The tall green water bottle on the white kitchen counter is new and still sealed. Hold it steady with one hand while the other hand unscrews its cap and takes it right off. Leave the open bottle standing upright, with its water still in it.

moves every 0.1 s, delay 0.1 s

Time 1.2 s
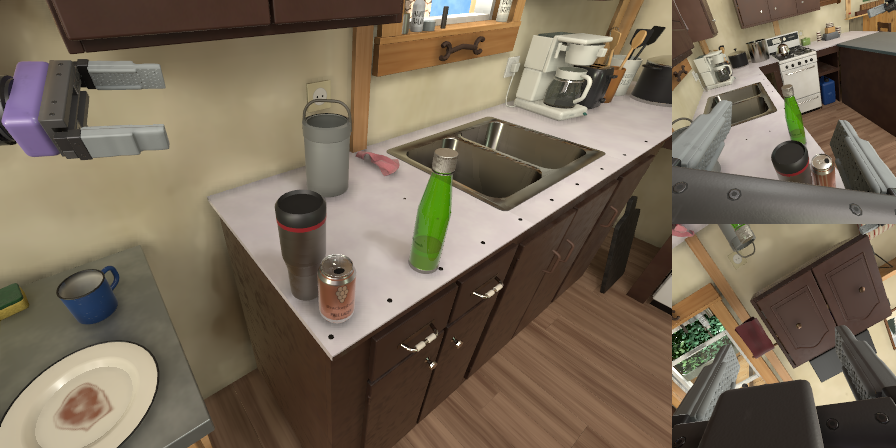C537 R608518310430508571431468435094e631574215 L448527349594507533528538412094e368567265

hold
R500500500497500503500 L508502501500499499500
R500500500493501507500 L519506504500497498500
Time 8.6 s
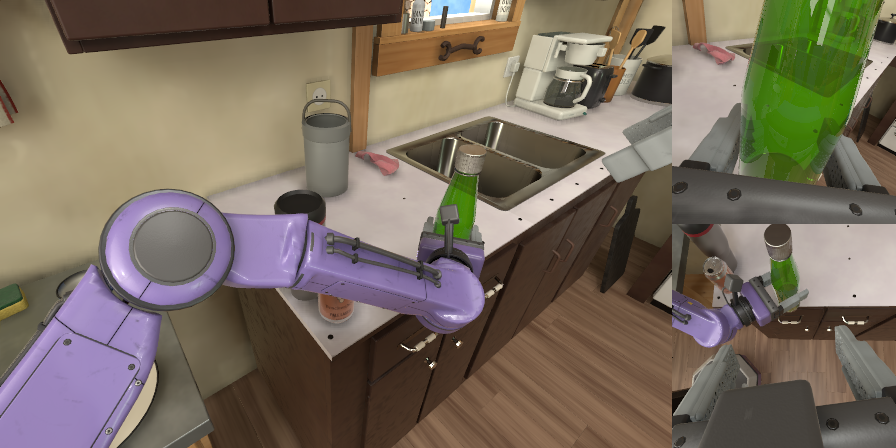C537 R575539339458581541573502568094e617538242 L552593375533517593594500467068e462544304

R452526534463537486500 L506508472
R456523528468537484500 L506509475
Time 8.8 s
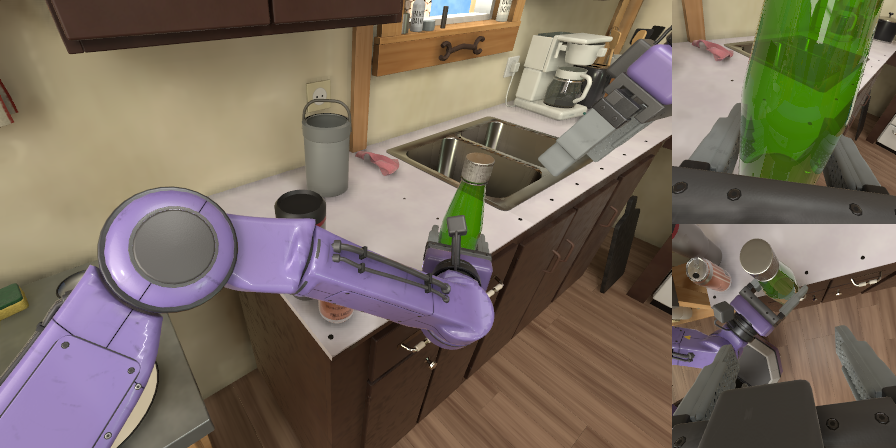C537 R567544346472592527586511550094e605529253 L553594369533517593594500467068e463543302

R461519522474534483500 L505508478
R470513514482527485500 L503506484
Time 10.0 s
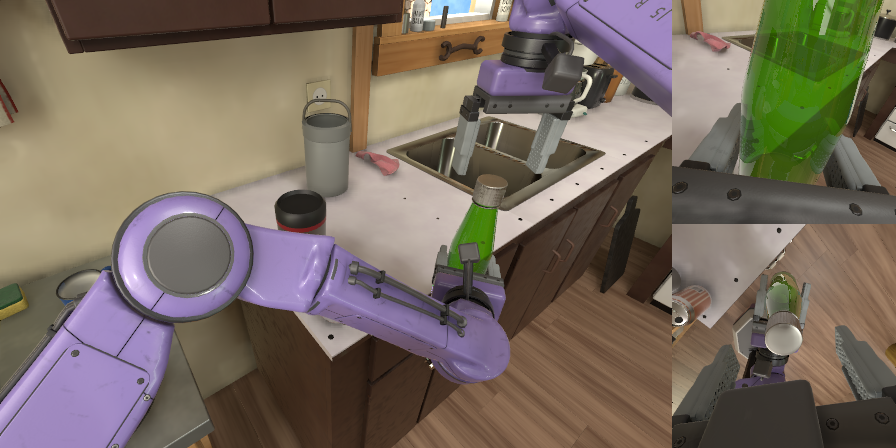C537 R552551354500600500600500504094e566528277 L555598361533517593594500467068e467542300

R499499498
hold
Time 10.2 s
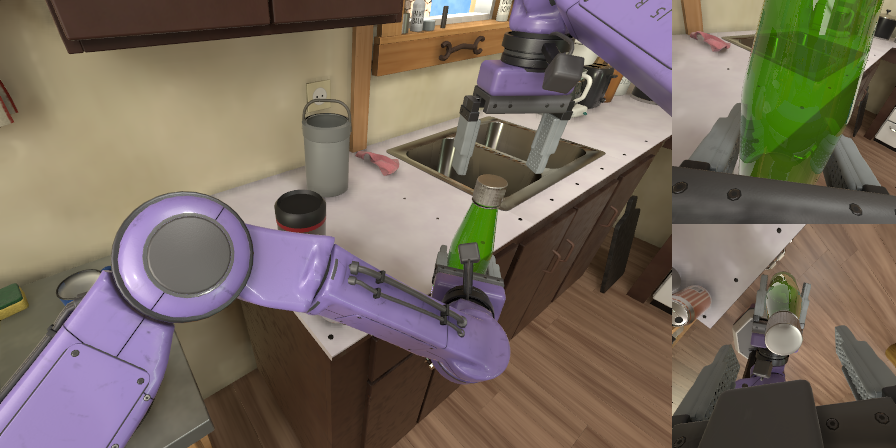C537 R552551354500600500600500504094e566528277 L555598361533517593594500467068e467542300

hold
hold
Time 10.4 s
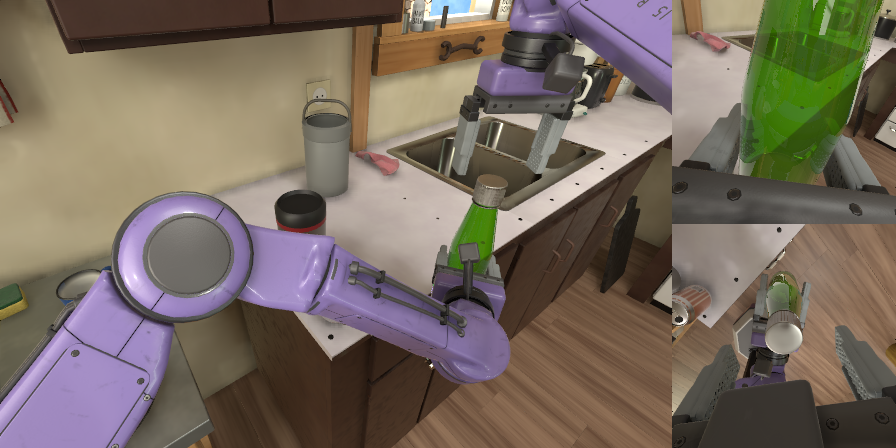C537 R552551354500600500600500504094e566528277 L555598361533517593594500467068e467542300

hold
R500511500
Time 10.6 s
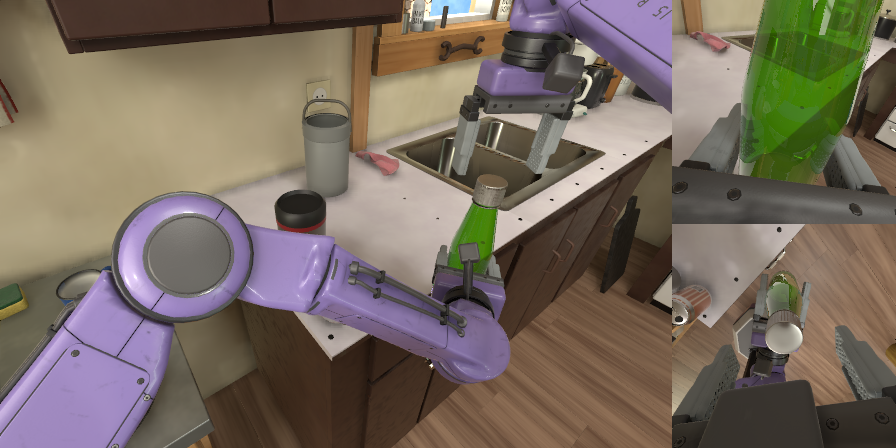C537 R552551354500600500600500504094e566528277 L555598361533517593594500467068e467542300

R500521501
R500526501
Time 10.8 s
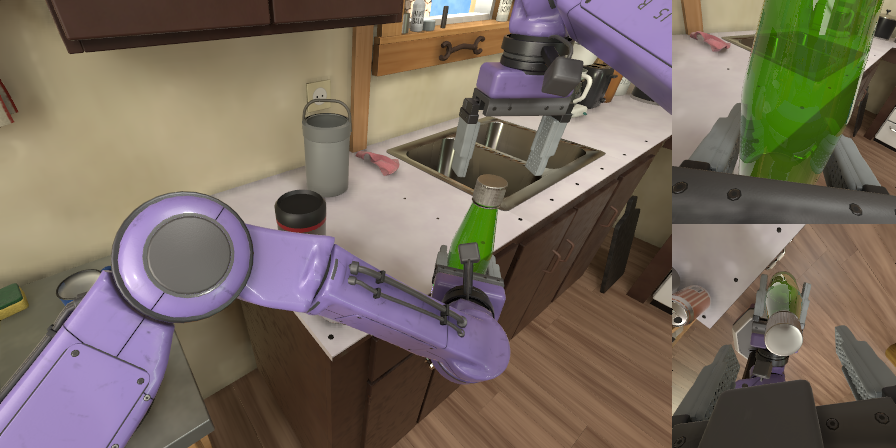C537 R552553354500600500600500504094e567528277 L555598361533517593594500467068e467542300

R500523500500500500500
R500517499
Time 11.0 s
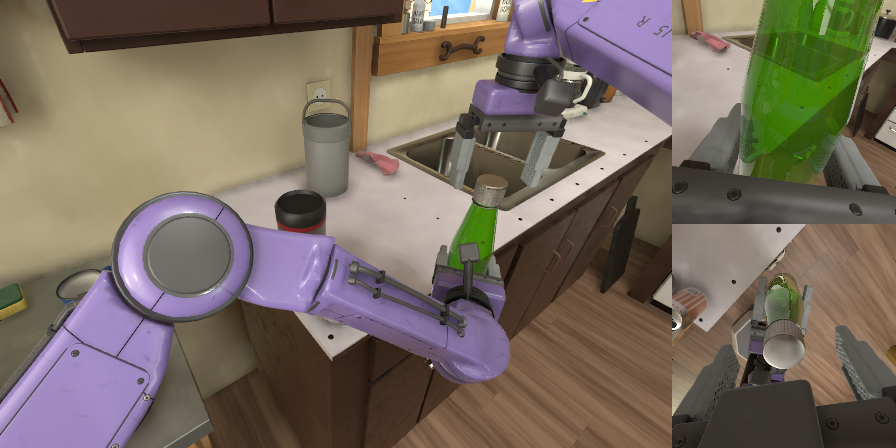C537 R552558354500600500600500504094e570528276 L555598361533517593594500467068e467542300

R499512499500500500460
R499506499500500500460
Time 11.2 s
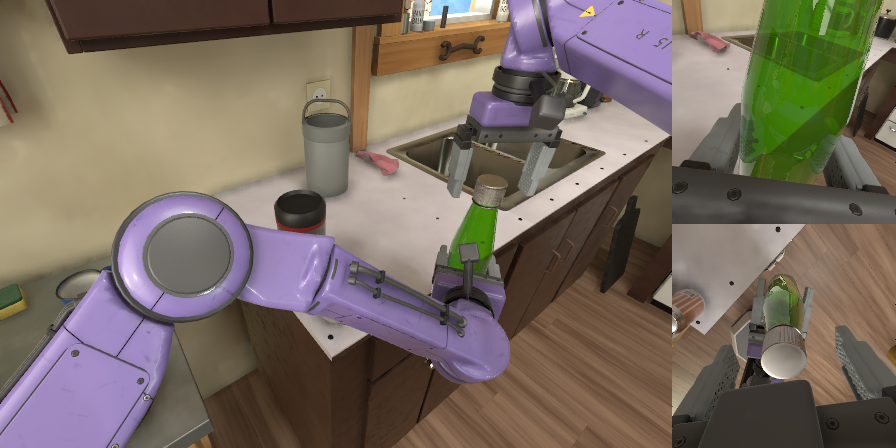C537 R552561354500600500600500504094e573528276 L555598361533517593594500467068e467542300

R499502499500500500460
R500500499500500500460
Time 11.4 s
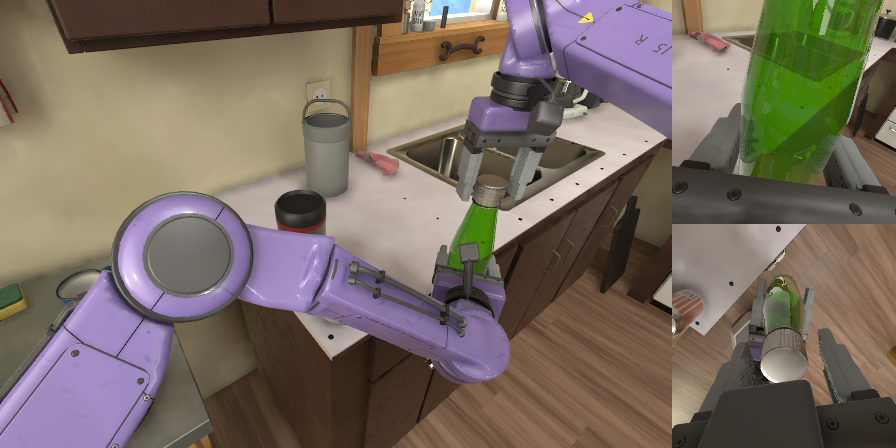C537 R552562354500600500600500504054e574528276 L555598361533517593594500467068e467542300

R500500499500500500460
R500500500500500500461
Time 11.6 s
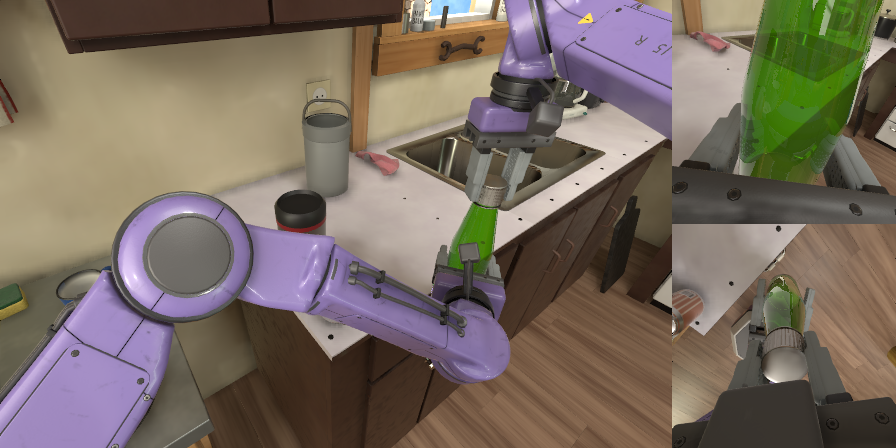C537 R552562354500600500600500504038e574528276 L555598361533517593594501467068e467542300

R500499500500499500500
R500499500500492500500 L499499500500500499500
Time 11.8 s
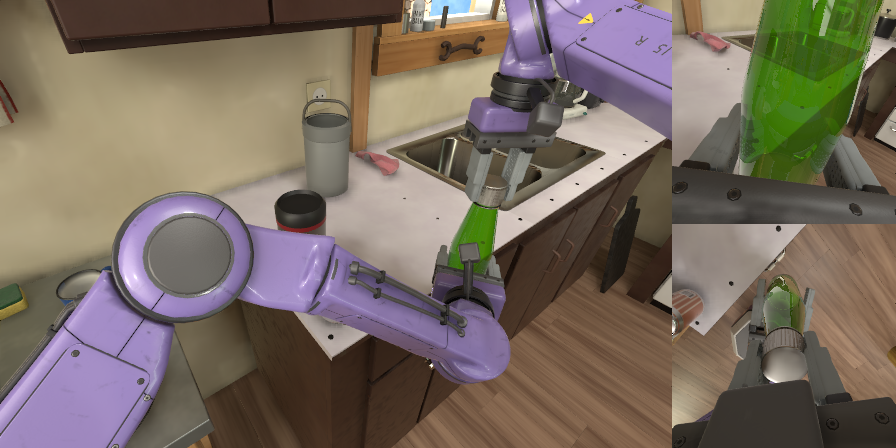C537 R552562354500600500600500504038e574528276 L555598361532517593594501467068e467542300

R500499499500484500500
R500499499500471500500 L500499499
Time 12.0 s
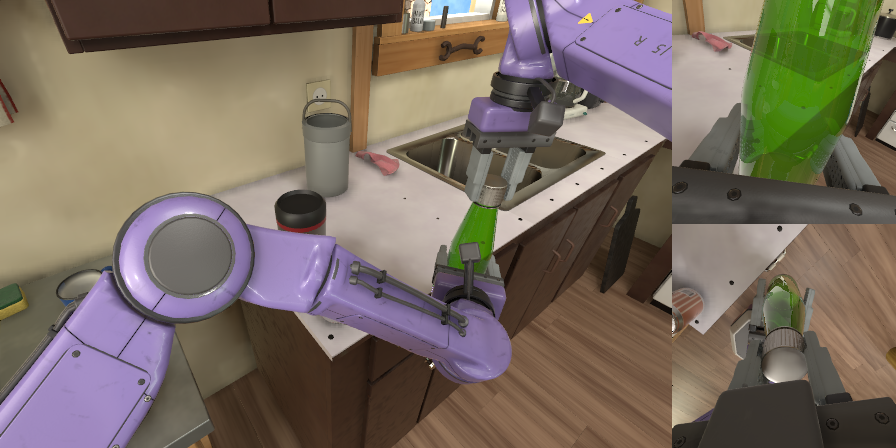C537 R552562354500600500600500507038e574528276 L555598361531518593595501469068e467542300

R500499499500459500500
R500499499500447499500
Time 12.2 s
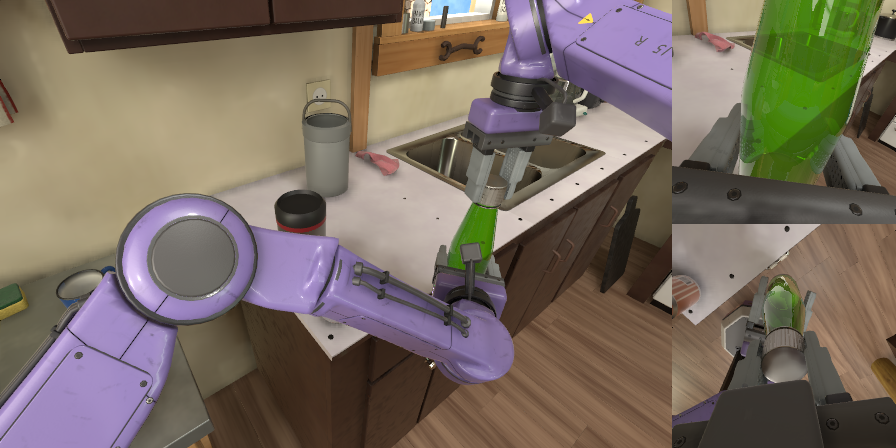C537 R552562354499600500597501524038e574528276 L555598361530518594595501469068e468542300

R500499499500439499500
R500499499500435500500
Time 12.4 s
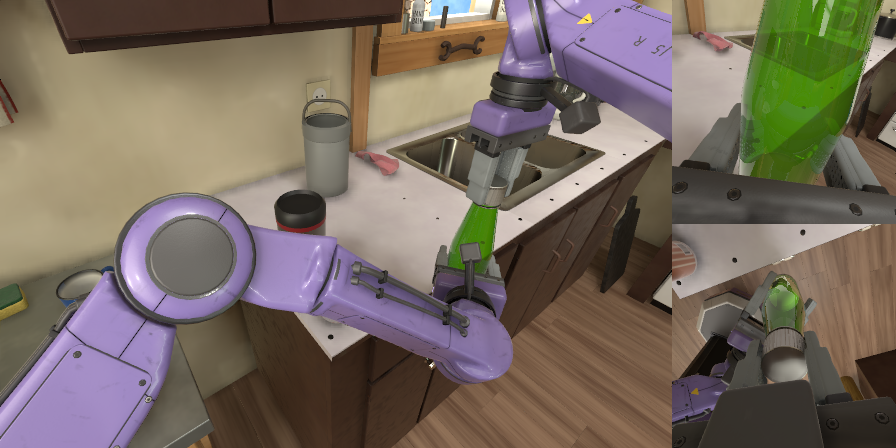C537 R552562354500600500585500553038e574528276 L555598361532518593595500468068e468542300

R500499499500435500500
R501499499500435500500
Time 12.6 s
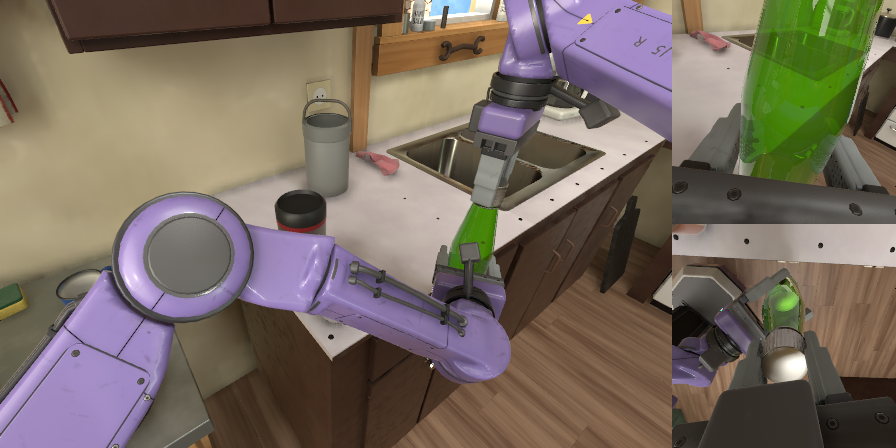C537 R552562354500600500558501582038e574529276 L555598361532518593594501467068e467542300

R501499499501435500500
R500499500501435500500
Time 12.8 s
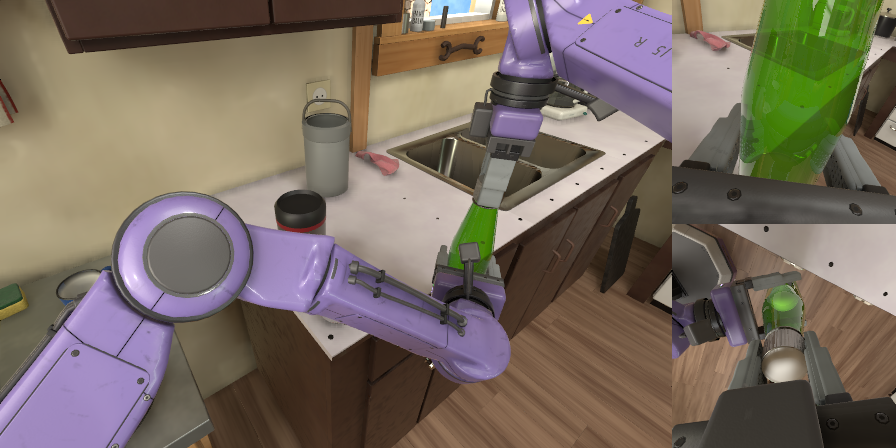C537 R552562354500600500522501597038e574529276 L555598361532518593594501467068e467542300

R500499500501434499500
R500499500500434499500
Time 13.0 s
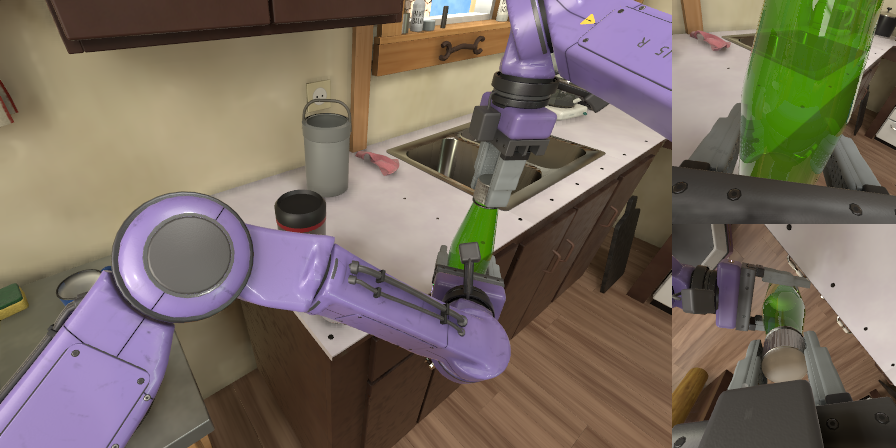C537 R552562354499600500483500599038e575529276 L555598361532518593594501467068e467542300

R500499500501434499500
R500499500501435500500
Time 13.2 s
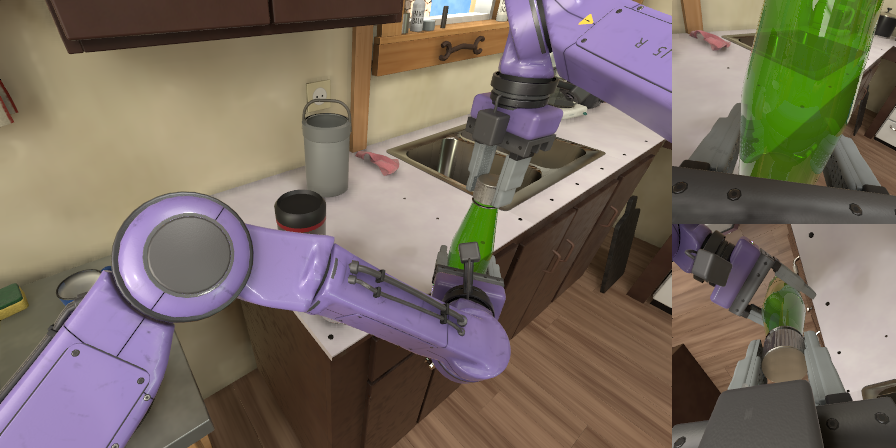C537 R552562354500600499446500584038e575529276 L555598361532518593594500467068e467542300

R501499500501435500500
R501499500501435500500
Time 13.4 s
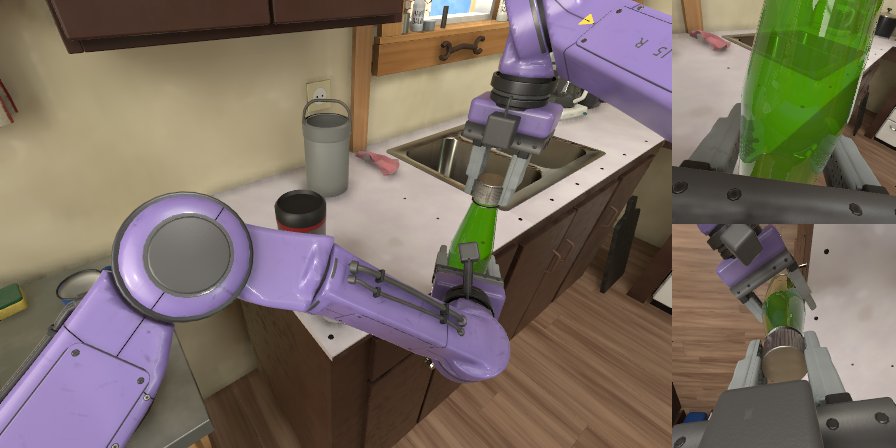C537 R552562354499600499418500558038e575529276 L555598361532518593594500467068e467542300

R500499500501435499500
R500499500501435499500
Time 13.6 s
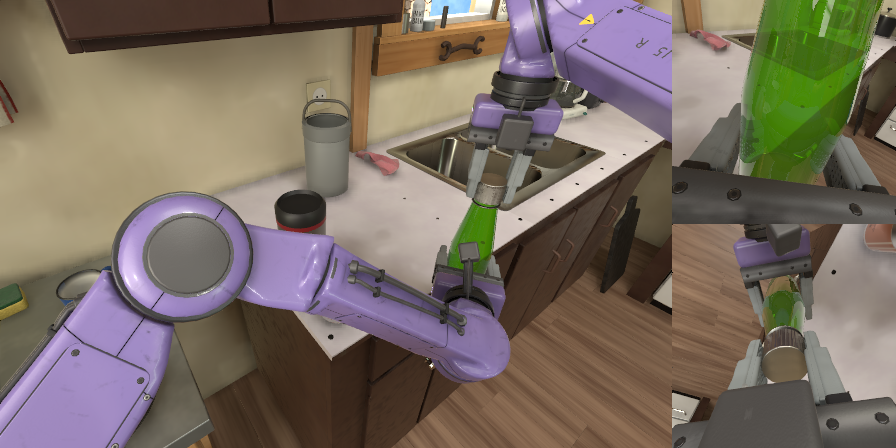C537 R552562354499600499402499522038e575529276 L555598361532518593594500467068e467542300

R500499500501434500500
R500499500501434500500
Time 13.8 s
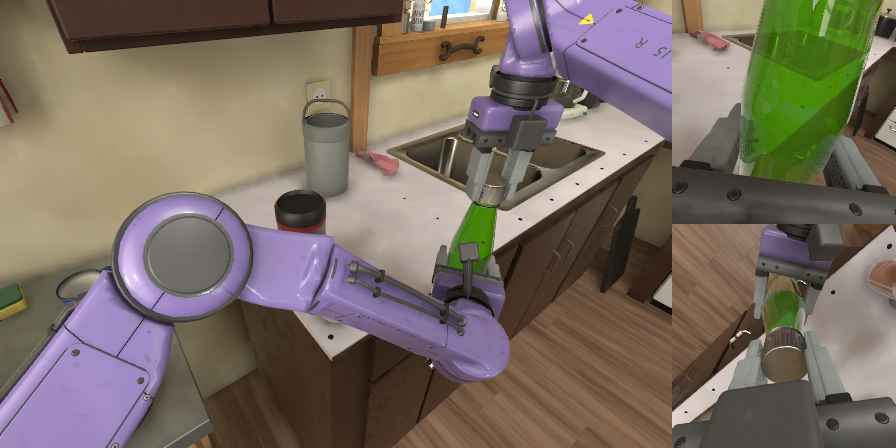C537 R552562354500600499401500483038e575529276 L555598361532518593594500467068e467542300

R500499500501434500500
R500499500501435500500
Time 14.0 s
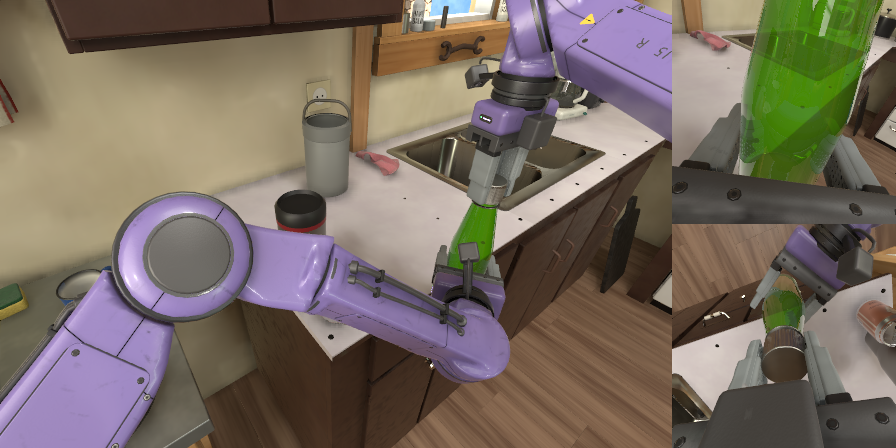C537 R552562354500600499416499447038e575529277 L555598361532518593594500467068e467542300

R500499500501435500500
R500499500501435500500
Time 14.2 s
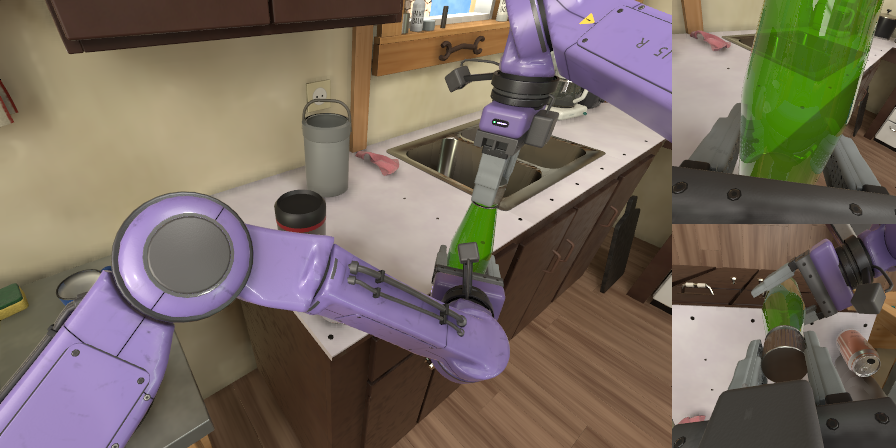C537 R552562354500600500442500418038e575529277 L555598361532517593594500467068e467542300

R500499500501435500500
R500497500500435500500
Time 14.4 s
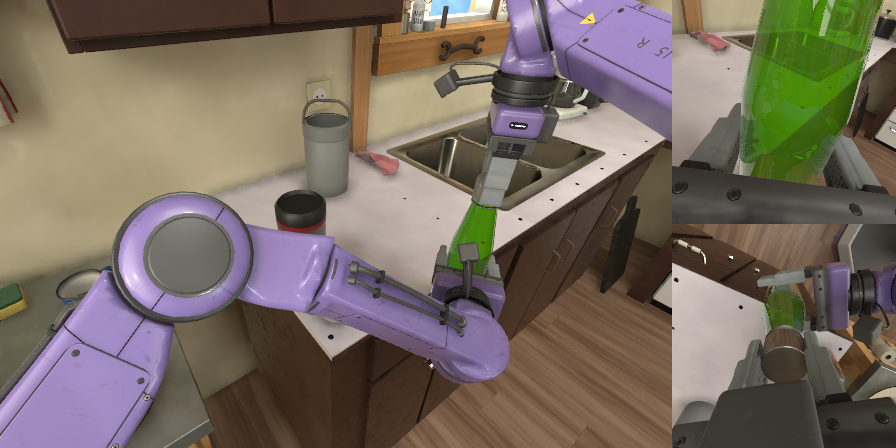C537 R552561354500600500478500402038e575529277 L555598361532517593594500467068e467542300

R499495500500437500500
R499494500500448500500
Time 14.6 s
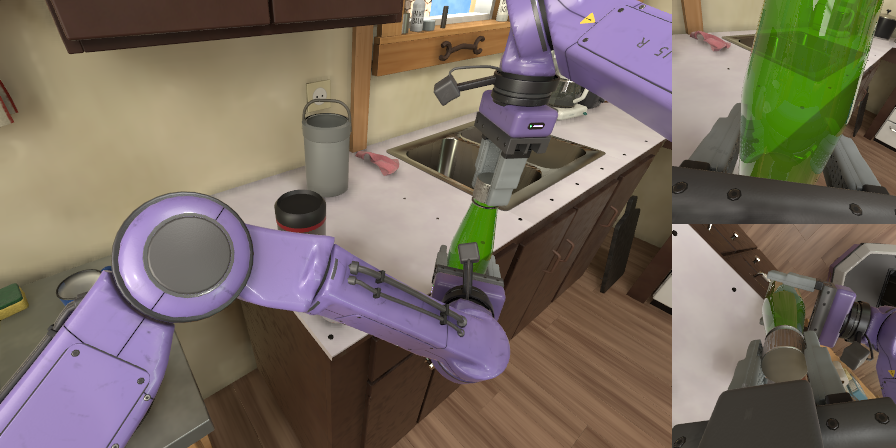C537 R552561354500600500517500401038e575530277 L555598361533517593594500467068e467542300

R499495500500463500500
R500497499500480500500
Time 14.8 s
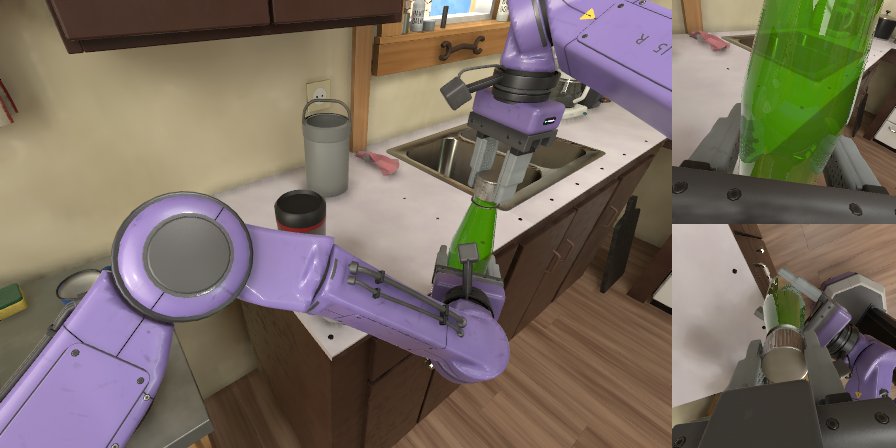C537 R552560354500600500546500411038e574529277 L555598361533517593594500467068e467542300

R500498499
hold
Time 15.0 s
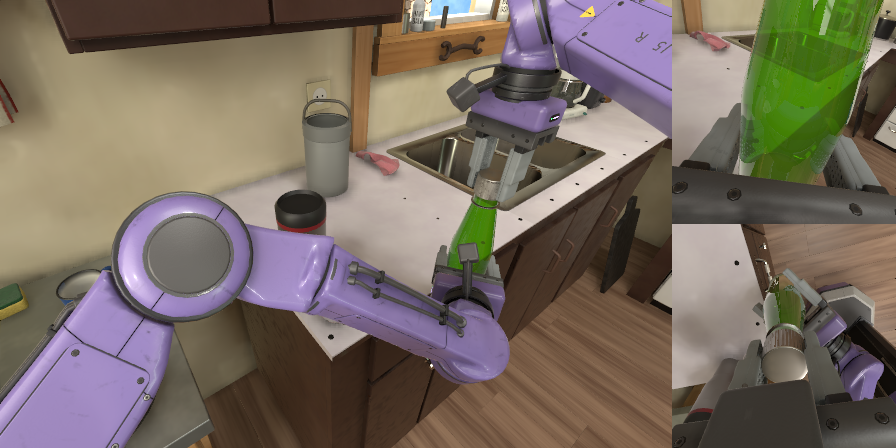C537 R552560354500600500556500417038e574529277 L555598361533517593594500467068e467542300

hold
hold
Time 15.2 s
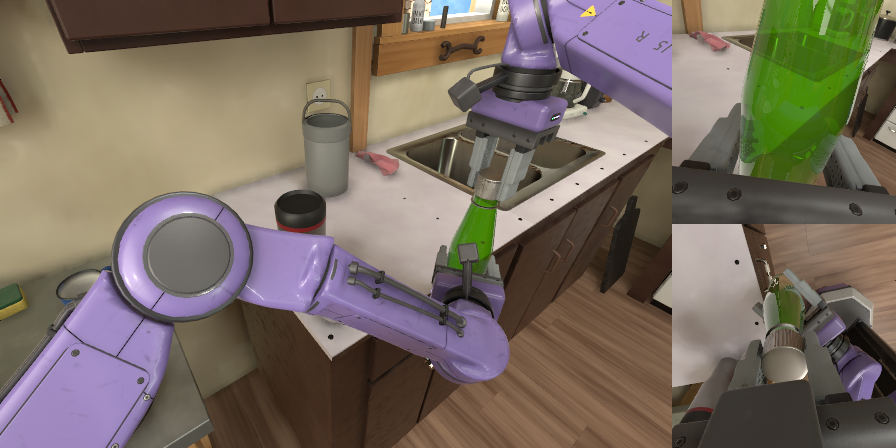C537 R552560354500600500556500417038e574529277 L555598361533517593594500467068e467542300

R499490499
R500481500
